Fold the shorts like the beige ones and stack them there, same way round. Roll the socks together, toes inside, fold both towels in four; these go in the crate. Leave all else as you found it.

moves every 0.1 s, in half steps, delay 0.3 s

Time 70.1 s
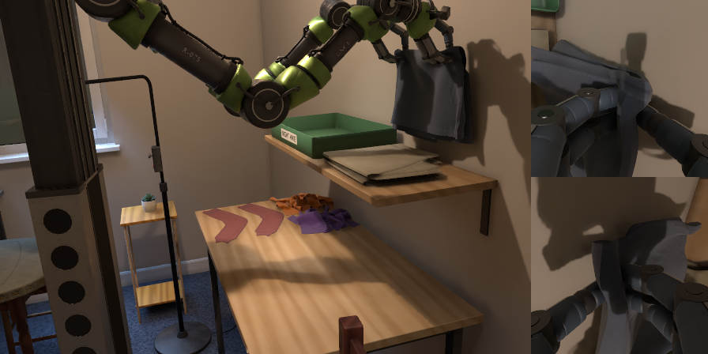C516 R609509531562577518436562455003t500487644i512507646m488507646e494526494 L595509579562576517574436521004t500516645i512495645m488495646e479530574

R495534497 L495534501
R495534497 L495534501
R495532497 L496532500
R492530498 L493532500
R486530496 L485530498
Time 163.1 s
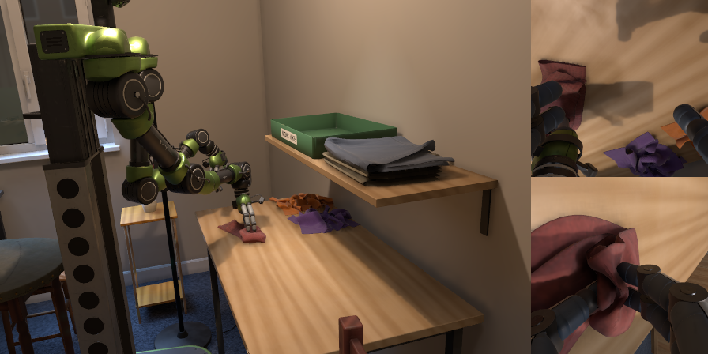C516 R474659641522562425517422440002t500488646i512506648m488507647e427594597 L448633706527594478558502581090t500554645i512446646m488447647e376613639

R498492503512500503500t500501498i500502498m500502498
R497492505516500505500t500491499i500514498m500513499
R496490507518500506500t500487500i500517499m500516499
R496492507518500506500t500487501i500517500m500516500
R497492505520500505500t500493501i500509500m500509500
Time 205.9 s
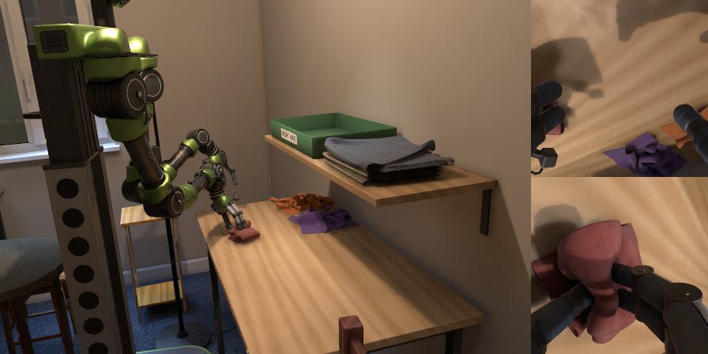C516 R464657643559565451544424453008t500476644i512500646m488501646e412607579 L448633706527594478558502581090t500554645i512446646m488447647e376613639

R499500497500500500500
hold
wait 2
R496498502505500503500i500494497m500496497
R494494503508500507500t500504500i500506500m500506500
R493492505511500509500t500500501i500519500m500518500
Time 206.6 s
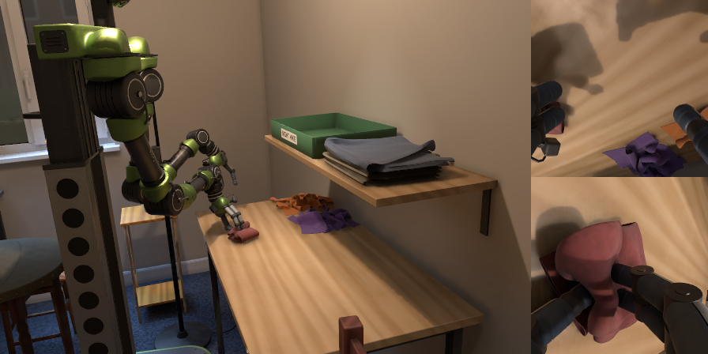C516 R463658644561562450543422455008t500476644i512500646m488501646e412606582 L448633706527594478559502581090t500554645i512446646m488447647e376613639

R493492505512500512500t500498502i500521500m500521501
R493492505512500512500t500497501i500520499m500519500
R493492505514498513500i500512500m500511500
R493492505515498514500i500504500m500504500
R494494503516498512500
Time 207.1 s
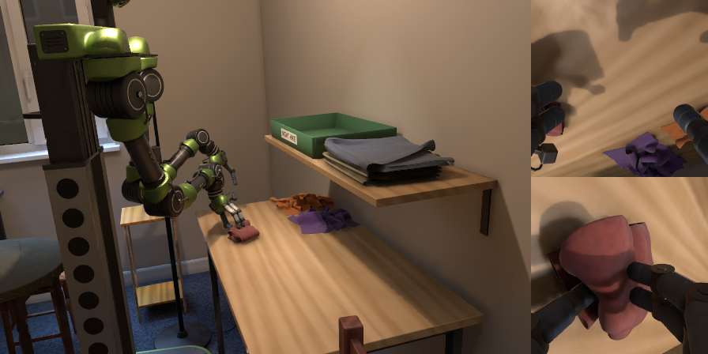C516 R462658645557568454547427450025t500476646i512518647m488518647e412607580 L448633706527594478558502581090t500554645i512446646m488447647e376613639

R494494503518500513500t500501500m500499500
R494494503518500513500i500499500
R494492503517500515500
R495494501515498514500
R497496501511498509500
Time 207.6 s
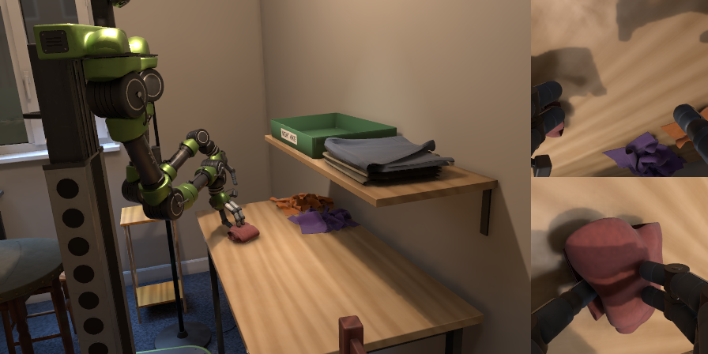C516 R461657647550578463554438443033t500475646i512525646m488525647e412608577 L448633706527594478559502581090t500554645i512446646m488447647e376613639

hold
hold
hold
hold
R495490501507500504500
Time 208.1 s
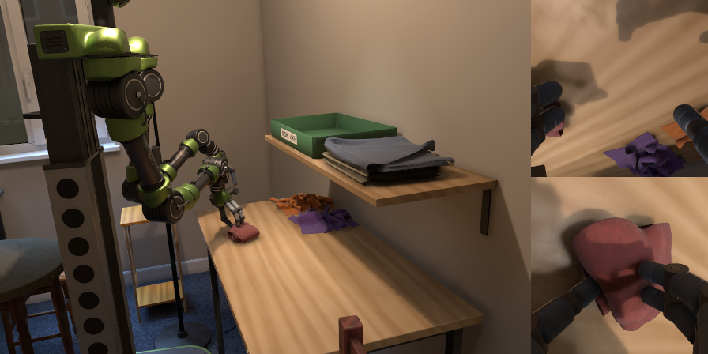C516 R460656648545584470558447438032t500475646i512524646m488524647e413609574 L448633706527594478558502581090t500554645i512446646m488447647e376613639

R491480504515498506500
R491472504523496509500
R490468501526496511500
R496466500530494513500
R498468496532494512500
R505470491532496512500
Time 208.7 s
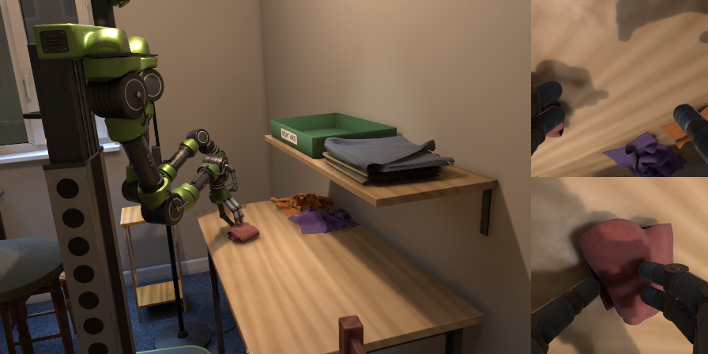C516 R459653649542588479561455435032t500475646i512524646m488524647e412610572 L448633706527594478559502581090t500554645i512446646m488447647e376613639

R508472486532496509500
R513476482527498509500
R512480479524498507500
hold
hold
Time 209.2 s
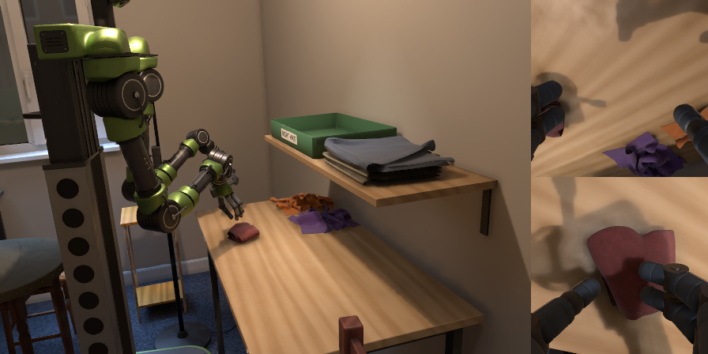C516 R460647648534594501567477429032t500475646i512524646m488524647e411612564 L448633706527594478559502581090t500554645i512446646m488447647e376613639

R499498497
hold
hold
R500500496503500499500t500491500i500508500m500508500
R502500492504500500500t500483500i500517500m500516500
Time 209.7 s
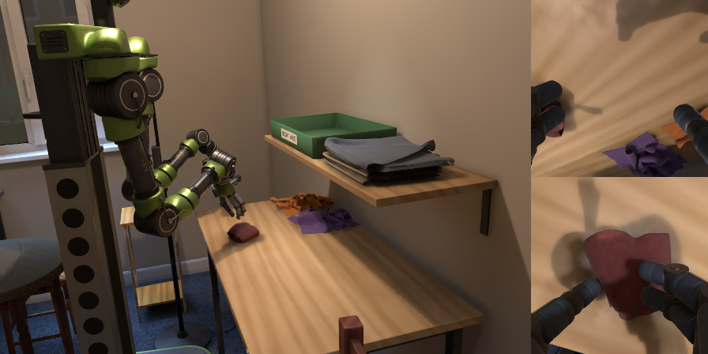C516 R461645647531594509568485428032t500475646i512524646m488524647e410613559 L448633706527594478558502581090t500554645i512446646m488447647e376613639

R503500490507498500500t500476500i500524500m500524500
R504500489509498501500t500473500i500527500m500527500
R504502489510500499500i500520500m500520500
R504502486510500499500
R504502486510500499500
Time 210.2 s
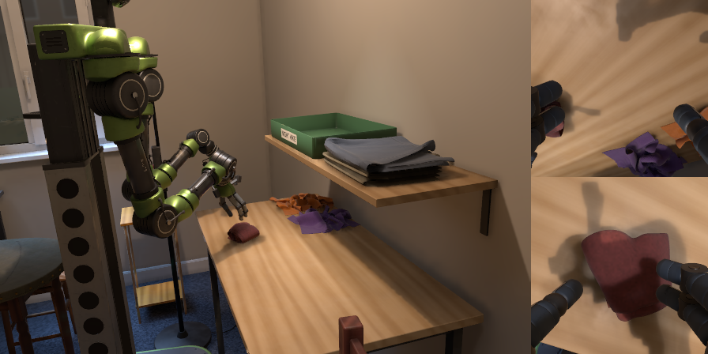C516 R462645646531594512568487428069t500456646i512542647m488542647e410613558 L448633706527594478559502581090t500554645i512446646m488447647e376613639

R506502485510500499500
R505502487510500499500
R506504485510500499500
R506502485512500500500
R505502487512498500500
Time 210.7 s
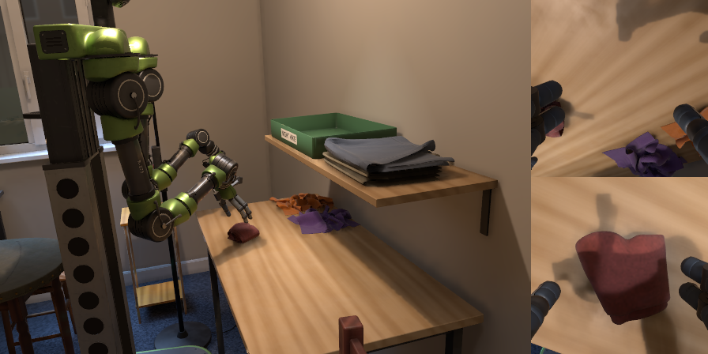C516 R463646643532593519568492427099t500441646i512557647m488557647e408614554 L448633706527594478559502581090t500554645i512446646m488447647e376613639

R504502486510498499500
R504502489507500500500
R504502489507500500500
R503502490507500500500
hold
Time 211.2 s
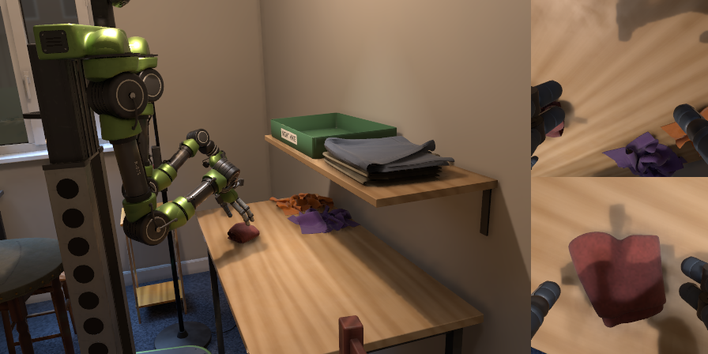C516 R465647641532591526569497427099t500441646i512558647m488557647e405615549 L448633705527594478559502581090t500554645i512446646m488447647e376613639

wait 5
R498498499
hold
hold
R499508502500496500500
R497518505500494500500
R498530508500490500500
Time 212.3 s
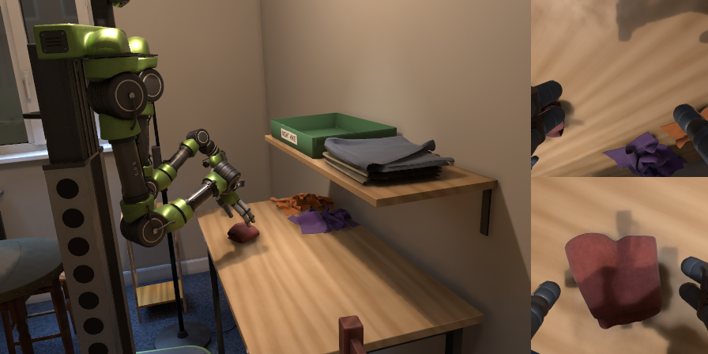C516 R465647640532590530569500427099t500441646i512558647m488557647e404615547 L448633705527594478558502581090t500554645i512446646m488447647e376613639

R498536508500488500500
R499540506500488500500
R498542503500490500500
R499542502500492500500
R497540501500494500500
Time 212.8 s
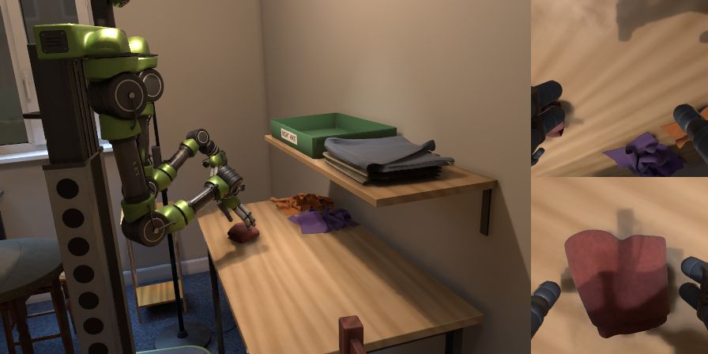C516 R465652641530590531573500431099t500441646i512558647m488557647e404615548 L448633705527594478558502581090t500554645i512446646m488447647e376613639

R500536500
R500530500501496498500
R498520499
hold
hold
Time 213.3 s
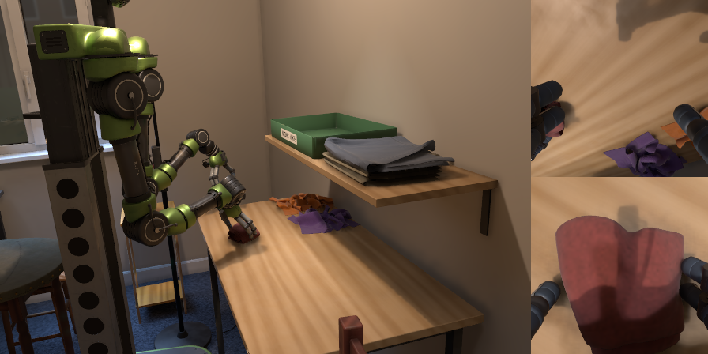C516 R465661642528590533576500435099t500441646i512558647m488557647e405615549 L448633705527594478558502581090t500554645i512446646m488447647e376613639

R498500499
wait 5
Rt500501500i500498500m500498500
Rt500510500i500490500m500490500
Rt500511500i500489500m500489500
Rt500511500i500489500m500489500
Rt500511500i500489500m500489500
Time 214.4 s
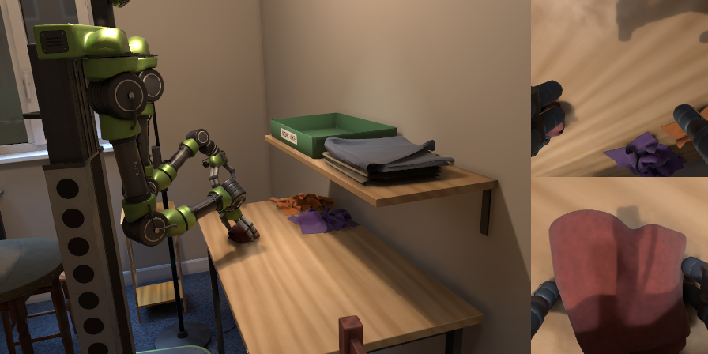C516 R465663642528590533577500436098t500442646i512557647m488557647e405615549 L448633705527594478558502581090t500554645i512446646m488447647e376613639

Rt500511500i500488500m500488500
Rt500511500i500488500m500488500
Rt500512500i500488500m500488500
Rt500512500i500488500m500488500
Rt500513500i500488500m500488500
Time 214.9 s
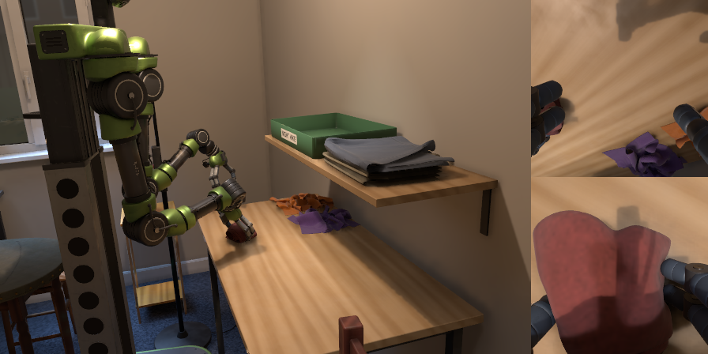C516 R465663642528590533577499436064t500459646i512540647m488540647e405615549 L448633705527594478558502581090t500554645i512446646m488447647e376613639

Rt500513500i500487500m500487500
Rt500512500i500488500m500487500
Rt500507499i500494499m500494499
Rt500505499i500494499m500493499
Rt500505498i500496499m500497499
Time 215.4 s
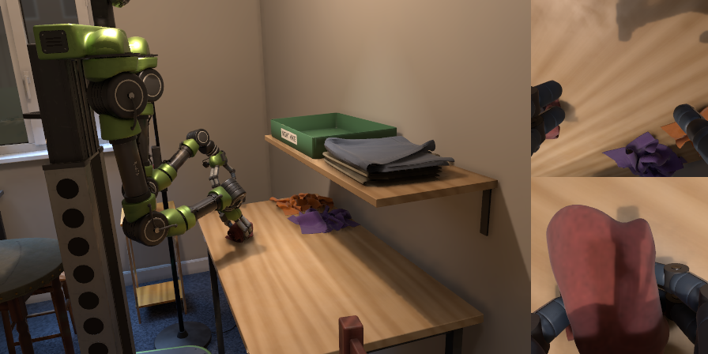C516 R465663642528590533577499436030t500477646i512523647m488525647e405615549 L448633705527594478558502581090t500554645i512446646m488447647e376613639

Rt500507498i500495499m500495499
Rt500506498m500496499
hold
hold
hold
Rt500504499
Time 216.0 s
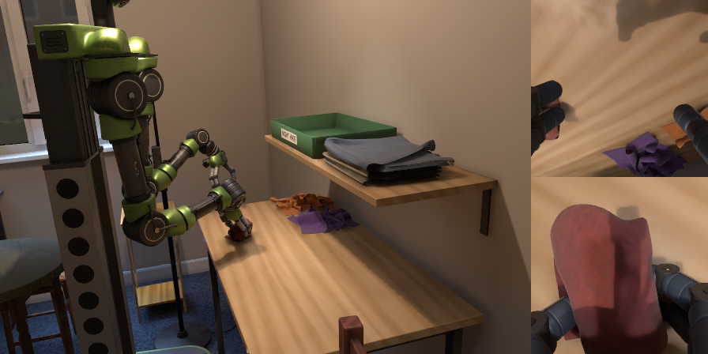C516 R465663642528590533577500436018t500484645i512518647m488520647e405615549 L448633705527594478558502581090t500554645i512446646m488447647e376613639

Rm500496499
Ri500496499
hold
Rt500504499
Rm500496499
Rt500505499
Ri500496499
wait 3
Rt500504499
Rt500503499
Ri500497499
hold
Rm500497499
L498498499
R498494499 L498492499
R498482499e500484500 L498482499e502486501
R498470499m500496499e500470500 L498470499e502470501
R498456499e500456500 L498456499e500456500
R498446499i500496499e502450501 L498446499e502452501
R498434499e502448501 L498436499e504450505
R499438497e502448501 L498438499e502448504
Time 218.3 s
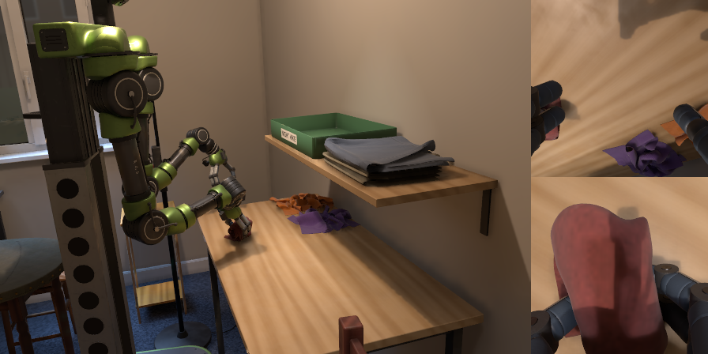C516 R465660642528590533577500436017t500484645i512517647m488519646e405613549 L448631706527594478558502581090t500554645i512446646m488447647e376611640

R499444497i500497499e500448500 L498442499e502448501
R498448499e500448500 L497446498e500448500
R498446499e500448500 L497446498e502448501
R498448499e500448500 L497450498e500448500
R498448499m500498500e500448500 L499448497e500448500
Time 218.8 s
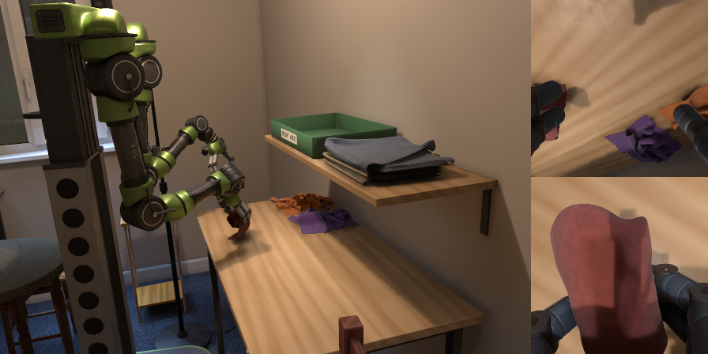C516 R465648642528590533577500436016t500484645i512517646m488518646e405602549 L449619706527594478558502581090t500554645i512446646m488447647e376601640

R498446499e500448500 L499446497e502448501
R497448498e500448500 L498448499e500448500
R497446498e500448500 L498448499e502448501
R497448498t500503499e500448500 L497448498e500448500
R498448499e500448500 L497448498e500448500
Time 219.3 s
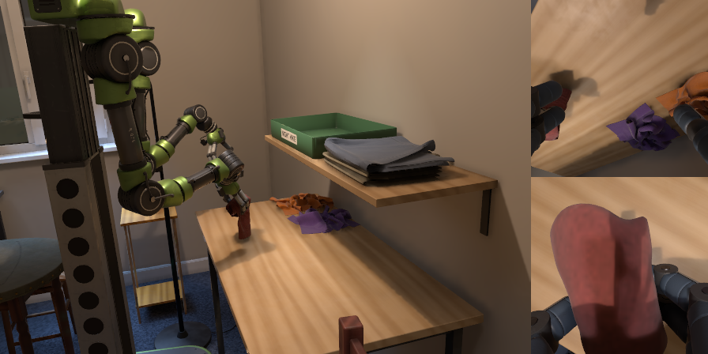C516 R465637642528590533577500436017t500484645i512517646m488518647e405591549 L449607706527594478558502581090t500554645i512446646m488447647e376590640

R498448499t500502499i500498499m500498499e502448501 L497446498e500448500
R498448499e502448501 L498448499e500448500
R499448497e500448500 L499448497e500448500
R499448497t500504499i500497499e500448500 L498448499e500448500
R499448497t500505498i500496499m500496499e500448500 L498448499e500448500
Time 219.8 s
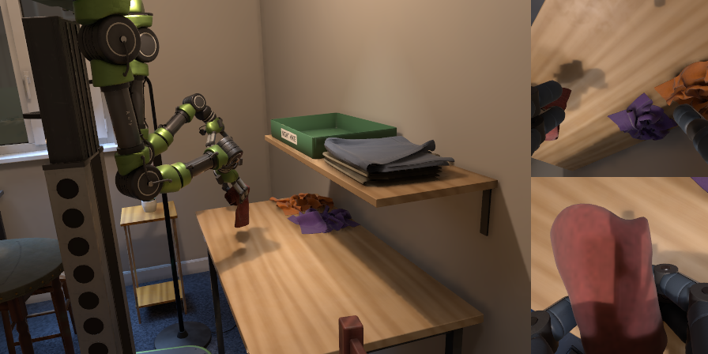C516 R465626642528590533577500436017t500484645i512517646m488518647e405580549 L448596706527594478559502581090t500554645i512446646m488447647e376578640

R497448498t500506498i500495499e500448500 L497448498e500448500
R497454498e500448500 L497454498e499448497
R497466498e500454500 L497466498e498454496
R498480499e500470500 L498480499e498470496
Rt500504499i500497499m500497499 L499490497
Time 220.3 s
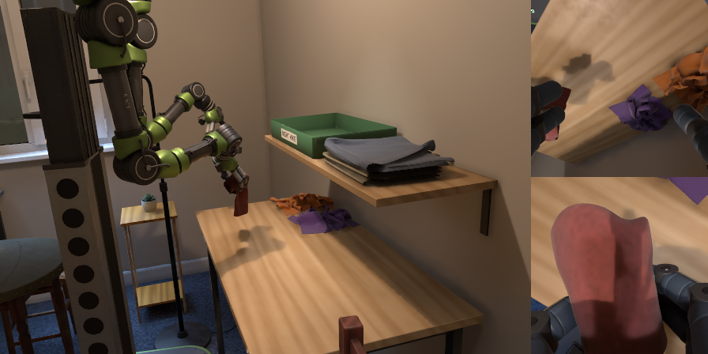C516 R465615642528590533577500436016t500485645i512517646m488518646e405568549 L449585706527594478559502581090t500554645i512446646m488447647e376567640

Rt500503499m500498499
hold
Rt500503499
hold
hold
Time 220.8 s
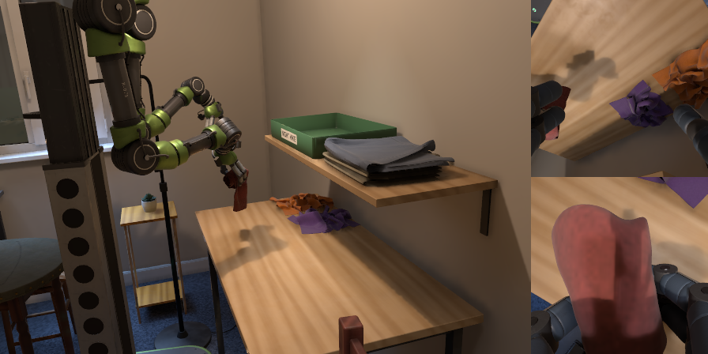C516 R465611642528590533577500436015t500485645i512516647m488517646e405562549 L449581706527594478559502581090t500554645i512446646m488447647e376561639

hold
hold
hold
hold
hold
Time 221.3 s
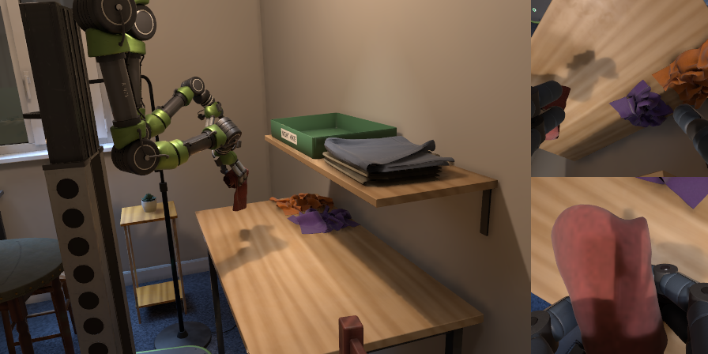C516 R465611642528590533577500436016t500485645i512517647m488518646e405562549 L449581706527594478558502581090t500554645i512446646m488447647e376561639

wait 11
R499482495502502501500
R503466490503504499500
R505454487504504498500
R506450485502504497500
R508446486502504497500
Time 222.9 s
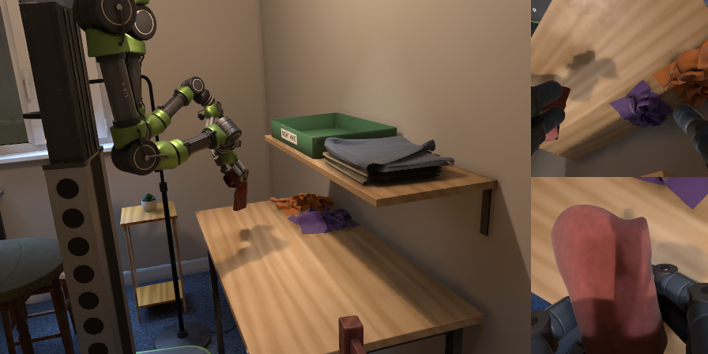C516 R465609642528590534576500436016t500485645i512517647m488518646e405562548 L449581706527594478558502581090t500554645i512446646m488447647e376561639

R510444487502504497500
R511440485505506496500
R514438485505506496500
R515436483505506496500
R517434482505506496500
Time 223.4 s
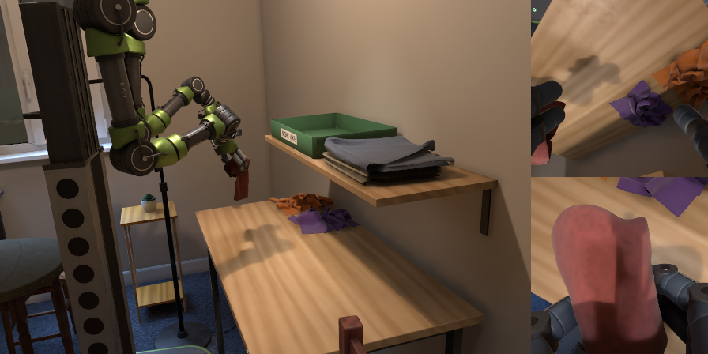C516 R468598639531589534574500433016t500485645i512517647m488518646e404563547 L449581706527594478558502581090t500554645i512446646m488447647e376561639

R520434482505506496500
R522432483505506496500
R524432482505506496500
R524430482505508496500
R525430480505508496500
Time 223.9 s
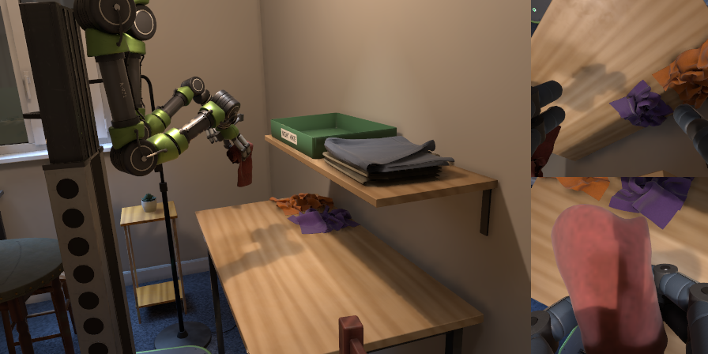C516 R472585636536586536571500430016t500485645i512516647m488518646e404563547 L449581706527594478558502581090t500554645i512446646m488447647e376561639

R528428479506508494500
R531426479505508491500
R532426477505510491500
R533424475505512491500
R536420474508512491500
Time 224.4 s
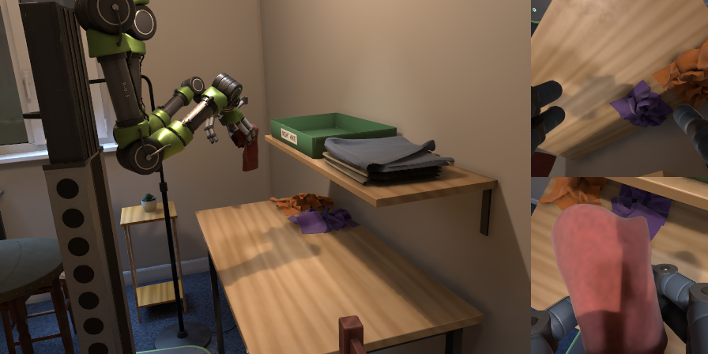C516 R478570632540583537567501426015t500485645i512516647m488518646e407562549 L449581706527594478558502581090t500554645i512446646m488447647e376561639

R540416475508512491500
R545414475509512489500
R547418474506514490500
R551424476507514488500
R553434477506514490500
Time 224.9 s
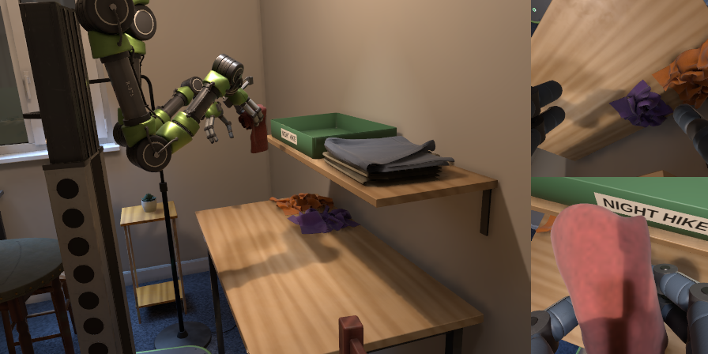C516 R486553627549579538561500421015t500485645i512516647m488518646e413561553 L449581706527594478559502581090t500554645i512446646m488447647e376561639

R555444481507512488500
R556458484506512490500
R559470486505512491500
R564482489502512497500
R571488493500512500500
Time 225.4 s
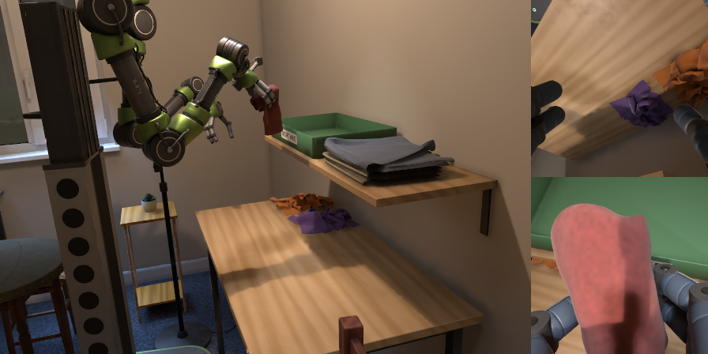C516 R499538623558573536553500415015t500485645i512516647m488518646e422559557 L449581706527594478558502581090t500554645i512446646m488447647e376561639

R575492498499512502500
R581494501498512503500
R580494502498512503500
R577496503498512503500
R571498505499512506500
